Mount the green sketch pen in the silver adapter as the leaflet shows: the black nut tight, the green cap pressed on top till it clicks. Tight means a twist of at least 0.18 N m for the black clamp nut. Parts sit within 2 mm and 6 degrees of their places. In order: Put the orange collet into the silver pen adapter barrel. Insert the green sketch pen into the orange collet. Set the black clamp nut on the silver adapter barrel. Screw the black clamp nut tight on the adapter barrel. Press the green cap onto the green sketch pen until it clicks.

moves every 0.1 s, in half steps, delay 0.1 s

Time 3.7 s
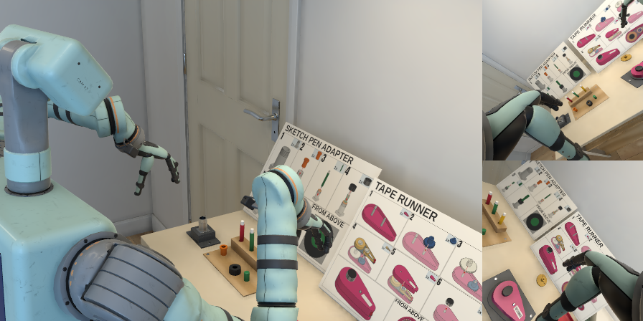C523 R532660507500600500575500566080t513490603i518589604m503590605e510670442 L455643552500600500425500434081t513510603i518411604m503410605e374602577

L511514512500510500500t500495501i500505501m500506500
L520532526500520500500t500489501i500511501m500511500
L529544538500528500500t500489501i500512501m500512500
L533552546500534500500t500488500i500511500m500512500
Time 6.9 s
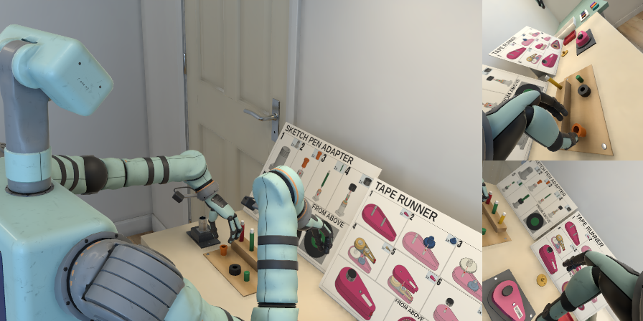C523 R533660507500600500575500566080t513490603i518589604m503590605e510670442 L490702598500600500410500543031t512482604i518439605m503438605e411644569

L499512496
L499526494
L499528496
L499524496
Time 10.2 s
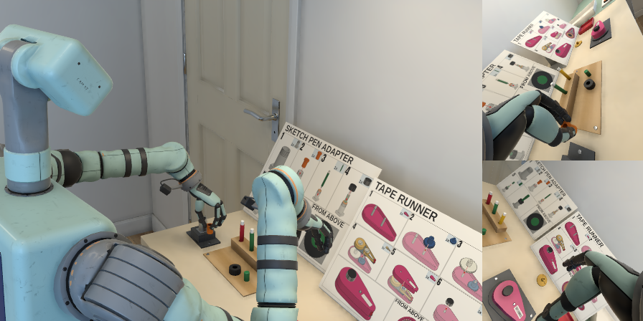C523 R532660507500600500575500566080t513490603i518589604m503590605e510671442 L479694605500600501402500518011t513474604i518454605m503447605e396642574

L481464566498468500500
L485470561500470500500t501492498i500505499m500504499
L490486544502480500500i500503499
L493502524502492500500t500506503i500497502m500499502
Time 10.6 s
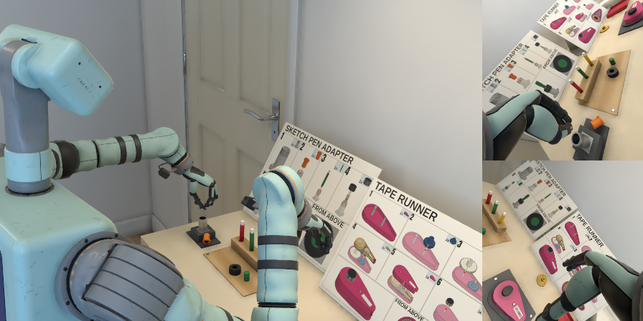C523 R533660507500600500575500566080t513490603i518589604m503590605e510670442 L475688619500600499400500495000t513466602i518457604m503453604e394637575

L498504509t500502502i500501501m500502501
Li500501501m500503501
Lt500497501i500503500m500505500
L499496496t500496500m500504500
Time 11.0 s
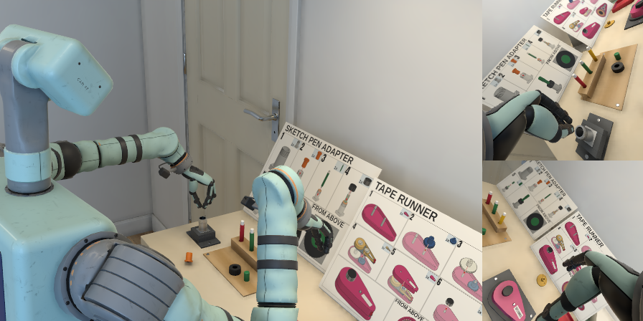C523 R533660507500600500575500566080t513490603i518589604m503590605e510670442 L475689621500600500400500493000t513468604i518457605m503454605e396638575

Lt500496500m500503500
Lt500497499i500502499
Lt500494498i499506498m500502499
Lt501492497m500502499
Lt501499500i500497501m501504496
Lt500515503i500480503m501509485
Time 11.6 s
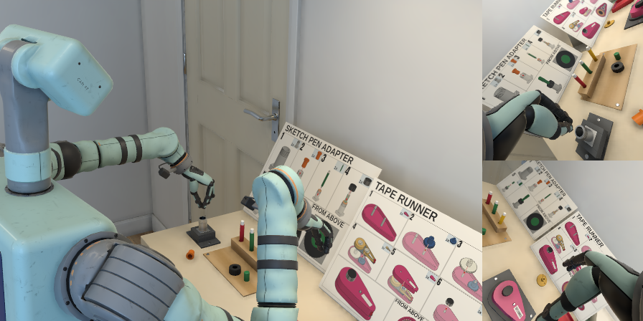C523 R533660507500600500575500566080t513490603i518589604m503590605e510670442 L475689621500600500400500493000t512465604i518458605m503459605e395638575

Lt499530502i498464501m502509470
Lt499534500i498461498m501502464
Lt500531497i496475497m501497476
Lt501521496i497485496
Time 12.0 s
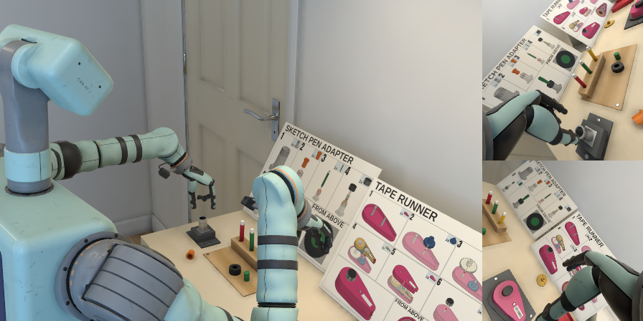C523 R533660507500600500575500566080t513490603i518589604m503590605e510670442 L475689621500600500400500493030t512489607i516426608m505468575e395638575

Lm500499497
Li499497499m500498497
Lm500499498
Lt500501500m500499499
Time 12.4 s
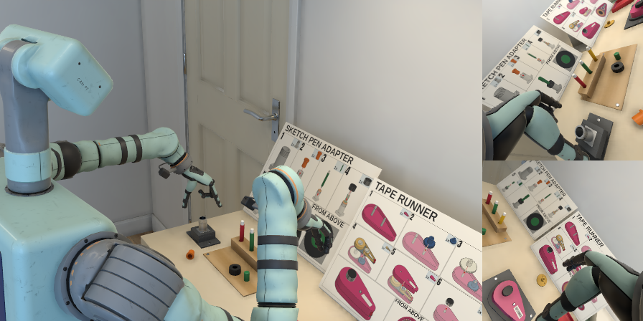C523 R533660507500600500575500566080t513490603i518589604m503590605e510670442 L475689621500600500400500493058t513509603i513413605m505464564e395638575

hold
hold
hold
L496502482512502499500t500492502i500503501
L492510467525504500500t500486501i499508501
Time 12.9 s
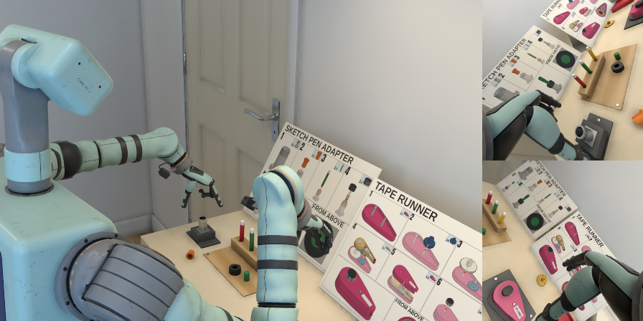C523 R533660507500600500575500566080t513490603i518589604m503590605e510670442 L475689621500600501400501493060t513510603i513411604m505463563e395638575

L488514458531506501500t500484501i499511501
L488514456533508499500t500488500i500512500
L490516455533508499500t500489500i500512500
L490518455531508501500t500487500i500512500
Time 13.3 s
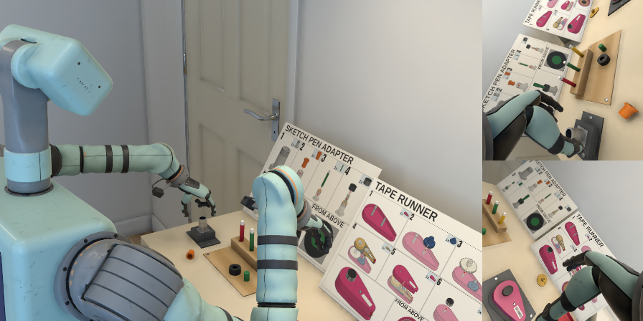C523 R532660507500600500575500566080t513490603i518589604m503590605e510671442 L472693613501597525400502498037t513494605i513425605m505463563e384638575

L490518455531508501500t500494500i500513500
L490516455533508501500t500497500i500505500
L488516456534508498500t500498500i500505500
L488518458534508498500i500503500
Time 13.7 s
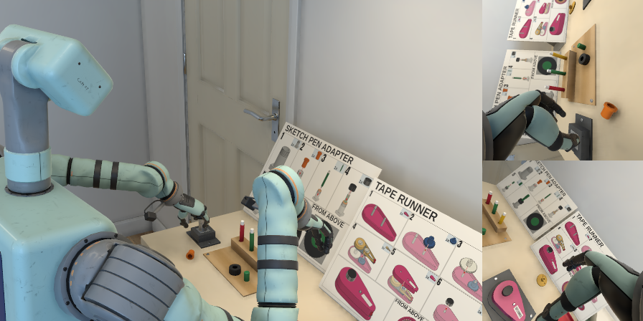C523 R533660507500600500575500566080t513490603i518589604m503590605e510670442 L470697604503588548400501504023t513485605i513437605m505463563e376642573

L490520459533508501500t500501500i500501500
L491522461531506501500t500495499i500505499m500500499
L493522471518504500500t500498500i500501500m500500499
L496520482t500497500i500503500
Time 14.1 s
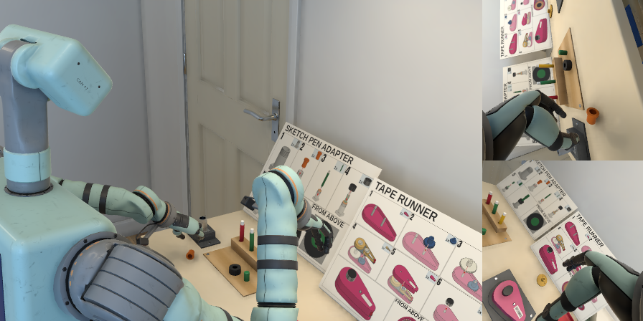C523 R533660507500600500575500566080t513490603i518589604m503590605e510670442 L468702597506575566400500510018t513483604i513440605m505463562e371652568

L498512490502500500500t501494499i501506499m500500499
Lt500499500i500499500m500500501
Lt500501500
hold
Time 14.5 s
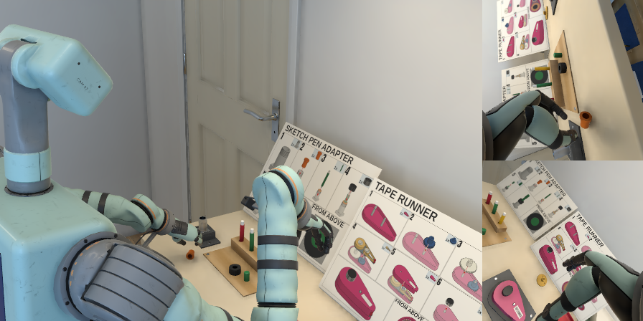C523 R533660507500600500575500566080t513490603i518589604m503590605e510670442 L468705595507574567401500510014t513479604i513442605m505464562e370655566

hold
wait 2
L498512499500502500500
L498526499500506500500
L498528499
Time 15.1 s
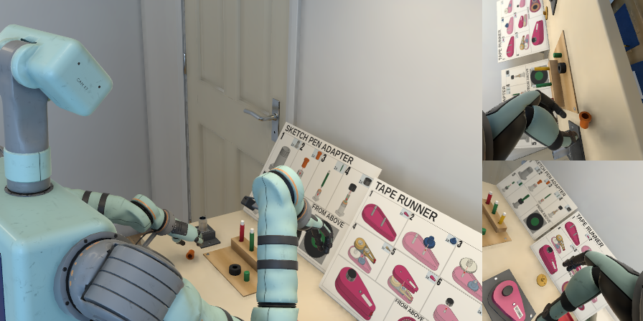C523 R533660507500600500575500566080t513490603i518589604m503590605e510670442 L468706595507574567401500511017t513481604i513440605m505463563e370655566

L498524499500504500500
L500520498
L500516498
L499508496
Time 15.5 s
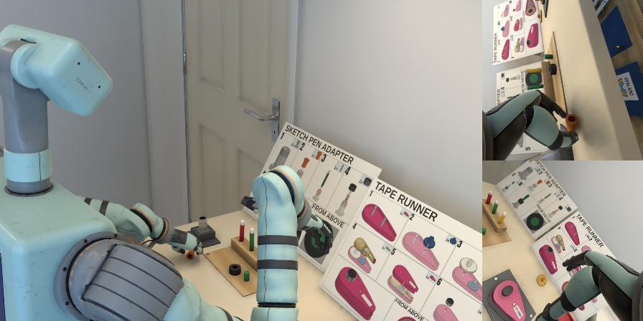C523 R533660507500600500575500566080t513490603i518589604m503590605e510670442 L468712596509574566401500514017t513481604i513440605m505463563e371657564

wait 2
Lt500497500i500502500
Lt500495500i500504500
Li500504500
Lt500496500i500504500
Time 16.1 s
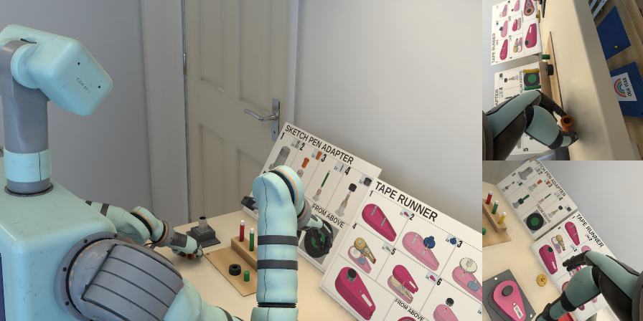C523 R533660507500600500575500566080t513490603i518589604m503590605e510670442 L468714595509574566401500514014t513479604i513441605m505463562e371658564

Lt500497500i500504500
Lt500497500i500504500
Lt500497500i500504500
Lt499496500i500504500
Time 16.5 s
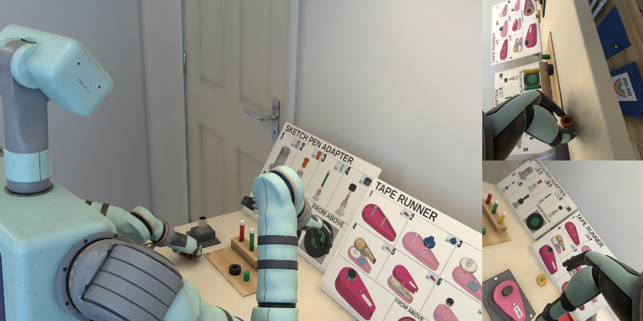C523 R533660507500600500575500566080t513490603i518589604m503590605e510670442 L468714595509574566401500514007t513475604i513446605m505463563e371658564

Lt499498500
Lt500497499i500504499m500500499
Lt501494498i501507498m500500497
Li501506498
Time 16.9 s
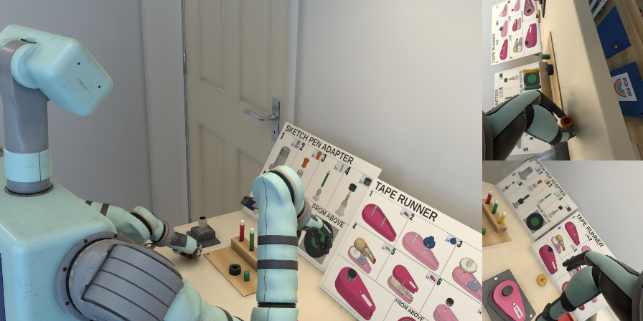C523 R533660507500600500575500566080t513490603i518589604m503590605e510670442 L468714595509574566401500514005t512474605i513448606m505463562e371658564

Lt501492498i501507498m500500497
Lm500500497
hold
L500494498t501495499i501505499m500500497
L504478499
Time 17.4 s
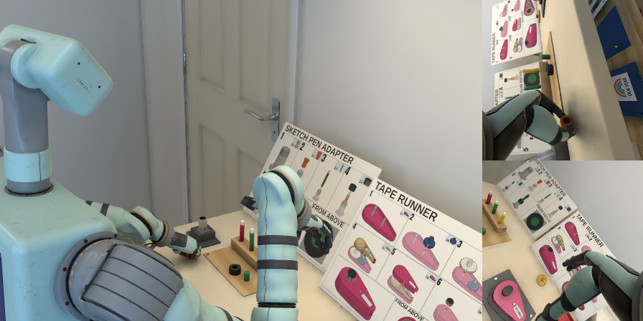C523 R533660507500600500575500566080t513490603i518589604m503590605e510670442 L468714595509574566401500514004t513473604i513449605m505463558e371658564

L508462498500498500500
L512464497493496497500
L512474499488492494500
L511482502481486490500
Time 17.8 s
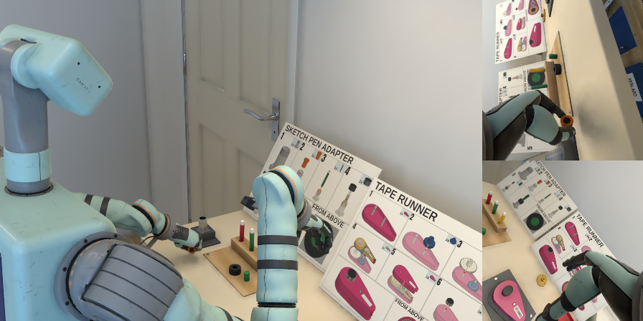C523 R533660507500600500575500566080t513490603i518589604m503590605e510670442 L469708595509576565401501512004t513473604i513448606m505463556e372656566

L509486502474482487500
L508490500471482488500
L508490500470482486500
L510490500472482486500
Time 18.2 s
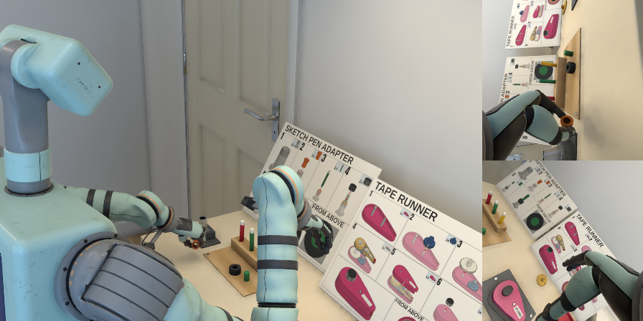C523 R533660507500600500575500566080t513490603i518589604m503590605e510670442 L471706596508585551401510499004t513473604i513448606m505463556e373655566

L510492500472482486500
L509492502472480486500
L509492502473480488500
L509494502473482488500
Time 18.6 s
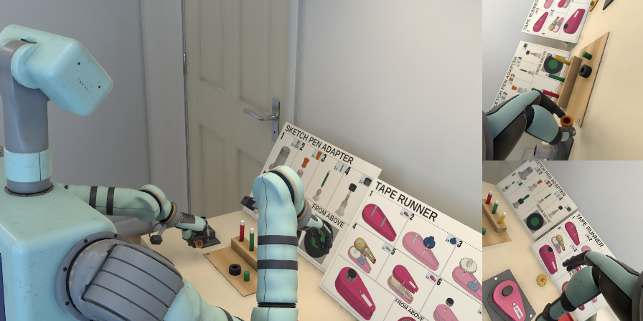C523 R533660507500600500575500566080t513490603i518589604m503590605e510670442 L474705596512594533403519482004t513473604i513448606m505463556e374656566

L508494500472482486500
L509494502472482486500
L508496500472482486500
L508496500472480486500
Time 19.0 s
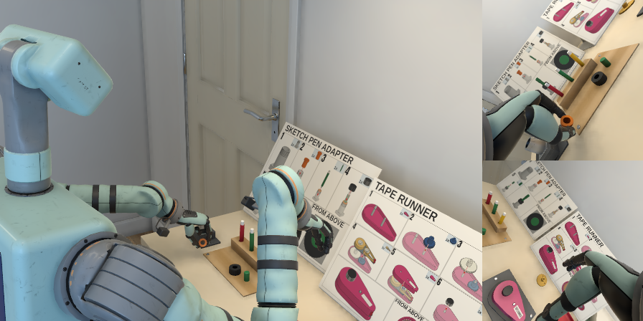C523 R533660507500600500575500566080t513490603i518589604m503590605e510670442 L476705596518597514409522464004t513473604i513449606m505463556e376657566

L509496502472480486500
L509498502473482488500
L508496500473482488500
L508496500472482486500
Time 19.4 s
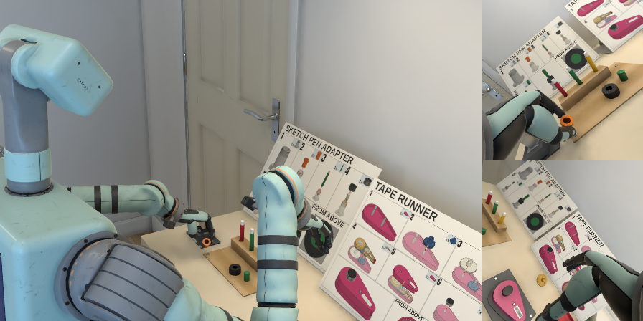C523 R533660507500600500575500566080t513490603i518589604m503590605e510670442 L478705596527596496418521447004t513473604i513449606m505463556e377659565

L508498500472482486500
L508498500472480486500
L508498500472480486500
L506498501473482488500
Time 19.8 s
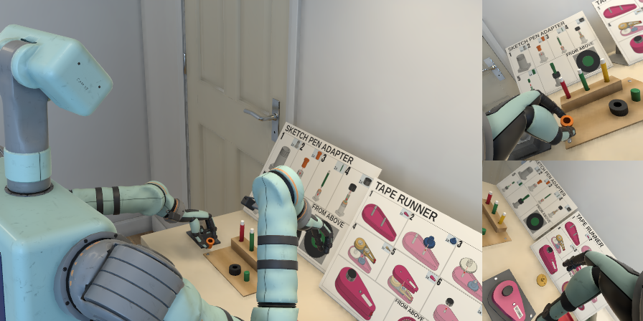C523 R533660507500600500575500566080t513490603i518589604m503590605e510670442 L481705596538590480429515432004t513473604i513449606m505463556e378661563

L506500501473482488500
L508502498472480486500
L508502498473482488500
L510508498482488492500
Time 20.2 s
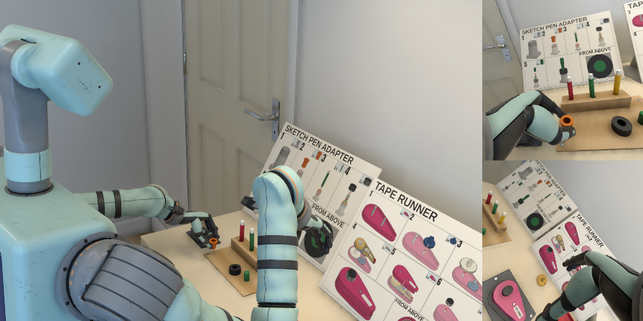C523 R533660507500600500575500566080t513490603i518589604m503590605e510670442 L483705597551580468441505420004t513473604i513449606m505463556e379663562

L510512498
L505508497
L501500498
hold
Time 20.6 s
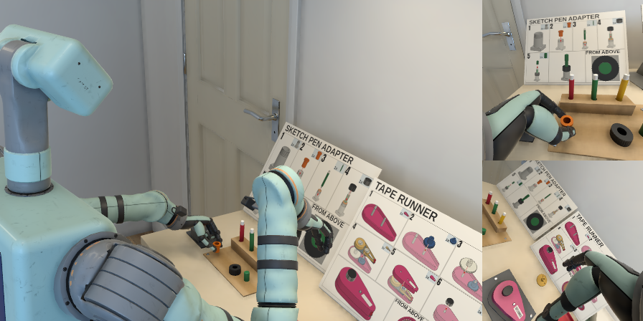C523 R533660507500600500575500566080t513490603i518589604m503590605e510670442 L485708596555575464445500416004t513473604i513449606m505463556e381665560

hold
hold
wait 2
L500506498496500491500
L500514498494500483500
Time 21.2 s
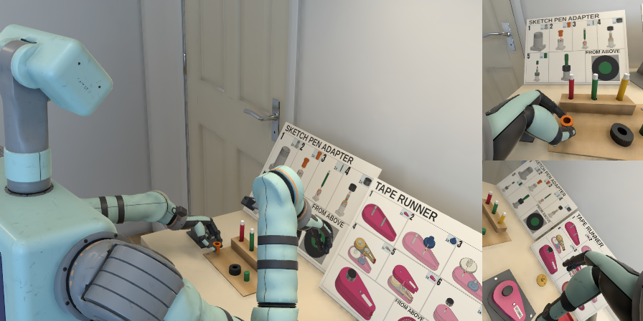C523 R533660507500600500575500566080t513490603i518589604m503590605e510670442 L485708596556574464445501417004t513473604i513449606m505463556e382665560

L500514498497500488500
L500508498t501496499i500504499
L499504496t500499500i500501500
Lt500501500i500499500
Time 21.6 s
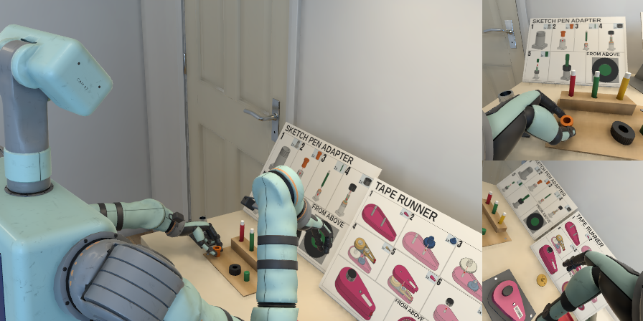C523 R533660507500600500575500566080t513490603i518589604m503590605e510670442 L485711597561570462445503417005t513473604i513448606m505463556e382667559

L500496498t500501500i500499500
Lt500502500i500498500
Lt500503500i500497500
Lt500506500i500494500m500500501
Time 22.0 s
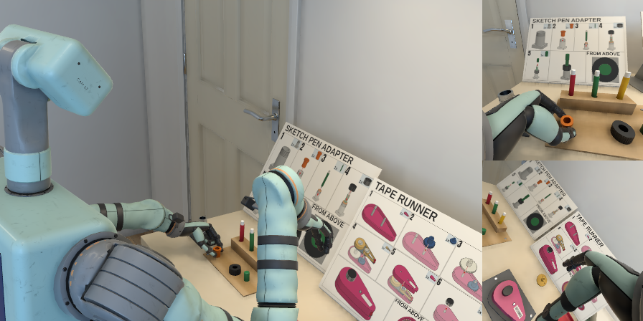C523 R533660507500600500575500566080t513490603i518589604m503590605e510670442 L485711596561570462445503417008t513475605i513446606m505463556e382667559

L501496496500500498500t500506500i500493500m500501503
Lt500505500
L500496498i500498500m500500505
hold
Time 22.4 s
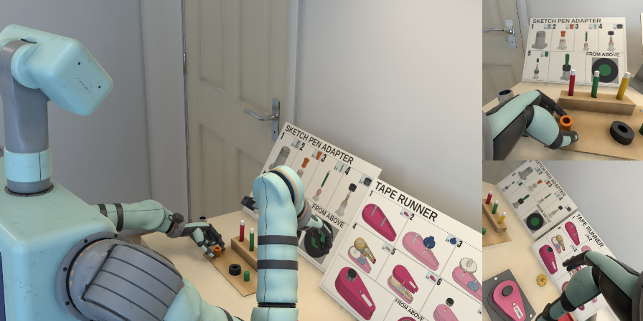C523 R533660507500600500575500566080t513490603i518589604m503590605e510670442 L485711596562569462445503417017t513481605i513439606m505464559e382667559

hold
hold
Lm500500501
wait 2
L488484503e490488511
L479468509
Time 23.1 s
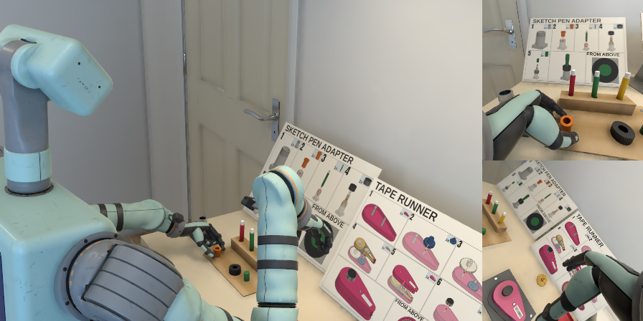C523 R533660507500600500575500566080t513490603i518589604m503590605e510670442 L485711596561569462445503417018t513482605i513439606m505464562e382667559

L479454509
L487446505
L494446501
L498456499
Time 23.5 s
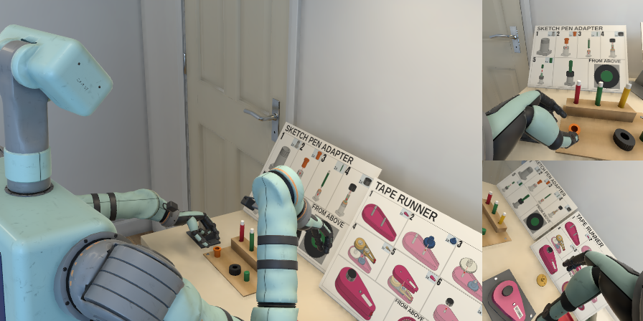C523 R533660507500600500575500566080t513490603i518589604m503590605e510671442 L481703599562569462445503416018t513482605i513439606m505464562e377663562

L499474496
hold
hold
L500496498
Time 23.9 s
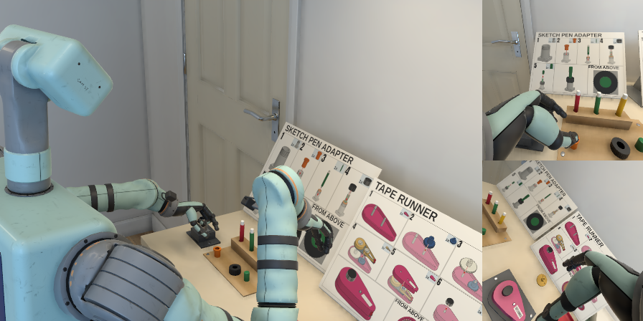C523 R533660507500600500575500566080t513490603i518589604m503590605e510670442 L481697599561569462445503417018t513482605i513439606m505464562e375660563

hold
Lt500503500i500496500m500500503
Lt500512501i501486501m499496519
Lt500521500i503479500m498476537
Lt500524499i504479499m498456537
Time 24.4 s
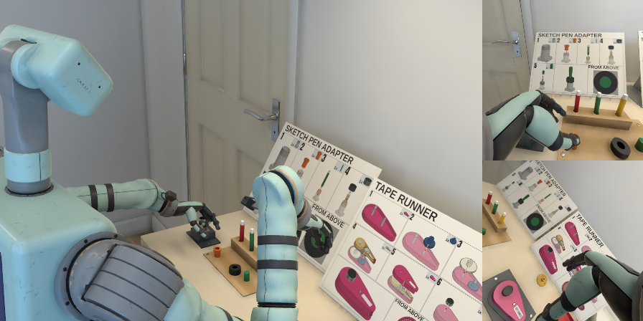C523 R533660507500600500575500566080t513490603i518589604m503590605e510671442 L481697599561569462445503417029t513489605i514430607m505463575e375660563

Lt500518498i504485498m499456523
Lt500510498i502492498m500471507
Lm500484500
hold
